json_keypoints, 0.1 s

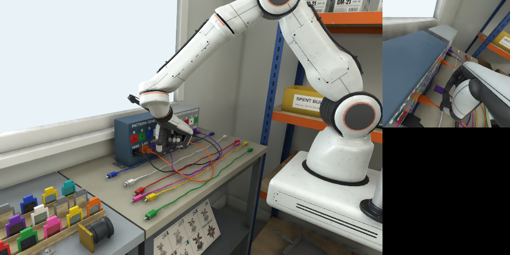R 598 123 41, 17 0 -98, -2 -100 0, 0, tips 25 55 154, 27 76 156, 9 64 89, -14 61 79, -31 59 72. Base. Camera 6 783 427, 56 -77 -30, -79 -61 6
{"arm": {"points": [577.1, 123.2, 159.6, 598.1, 133.1, 41.5, 597.7, 113.1, 41.4], "thumb": [24.7, 54.8, 153.9], "index": [26.5, 75.8, 156.0], "middle": [9.4, 63.9, 89.0], "ring": [-14.3, 61.2, 79.3], "little": [-31.1, 59.1, 71.9]}, "base": [0.0, 0.0, 0.000]}

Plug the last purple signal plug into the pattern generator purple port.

{"arm": {"points": [590.4, 123.6, 160.5, 611.1, 132.9, 42.3, 610.5, 112.9, 42.3], "thumb": [25.4, 59.9, 151.5], "index": [27.5, 70.8, 153.4], "ring": [-14.5, 61.6, 78.9], "little": [-30.5, 59.0, 71.9]}, "base": [0.1, 0.0, 0.000]}
